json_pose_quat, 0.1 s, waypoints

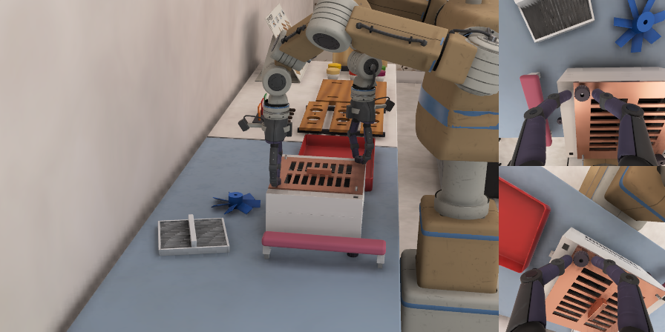R 251 -96 924, 0 0 -100, -46 89 0, 29, tips 0 -23 146, 0 23 146. L 440 91 924, 0 0 -100, 2 -100 0, 31, tips 0 24 146, 0 -24 146. Base. Camera 219 1773 1576, 16 -93 -35, -99 -17 0
{"right": {"position": [0.251, -0.096, 0.924], "rotation": [0.001, 0.237, -0.971, 0.000], "gripper": 0.029, "thumb": [0.000, -0.023, 0.146], "index": [0.000, 0.023, 0.146]}, "left": {"position": [0.440, 0.091, 0.924], "rotation": [0.000, 1.000, 0.012, -0.001], "gripper": 0.031, "thumb": [0.000, 0.024, 0.146], "index": [0.000, -0.024, 0.146]}, "base": [0.000, 0.000, 0.000]}

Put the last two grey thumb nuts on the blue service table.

{"right": {"position": [0.251, -0.096, 0.923], "rotation": [0.002, -0.110, -0.994, -0.001], "thumb": [0.000, -0.021, 0.146], "index": [0.000, 0.022, 0.146]}, "left": {"position": [0.439, 0.091, 0.924], "rotation": [0.000, 0.943, -0.332, -0.001], "gripper": 0.030, "thumb": [0.000, 0.022, 0.146], "index": [0.000, -0.022, 0.146]}, "base": [0.000, 0.000, 0.001]}
